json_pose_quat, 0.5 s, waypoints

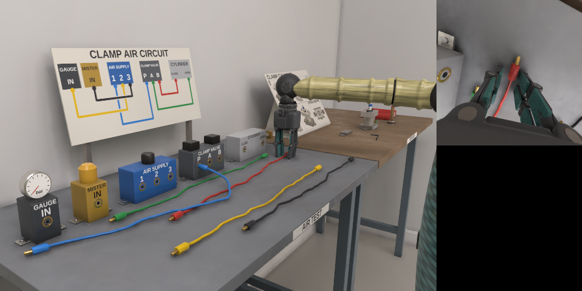R 798 -510 18, 0 0 -100, -98 -20 0, 32. Camera 52 607 377, 67 -70 -25, -72 -69 0
{"arm": {"position": [0.798, -0.510, 0.018], "rotation": [0.000, -0.774, 0.633, -0.001], "gripper": 0.032}}

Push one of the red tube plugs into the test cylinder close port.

{"arm": {"position": [0.798, -0.511, 0.017], "rotation": [0.000, -0.775, 0.632, -0.005], "gripper": 0.000}}
